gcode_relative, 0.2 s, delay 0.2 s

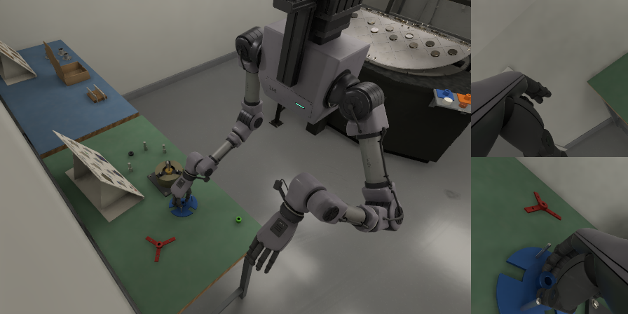R 395 -243 21, 3 1 -100, 100 9 3, 22, tips 14 27 124, 22 65 125, 5 65 125, -11 40 64, -27 38 58. L 440 270 409, 0 0 -100, -100 0 0, 96, tips 15 12 123, 26 -105 124, 5 -106 125, -16 -106 122, -40 -102 103. Base. Camera 800 472 1193, -49 -48 -72, -73 68 5

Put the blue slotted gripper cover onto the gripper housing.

T1 G91 G1 X-0.2 Y-1.5 Z27.7 A0.0 B0.0 C0.0 S7.4
T1 M100 (thumb) 0.8 4.3 -2.8
T1 M100 (index) 0.0 -2.8 -0.8
T1 M100 (middle) 0.0 -2.8 -1.9
T1 M100 (ring) 0.0 0.0 -1.0
T1 M100 (little) -0.1 0.0 -1.6
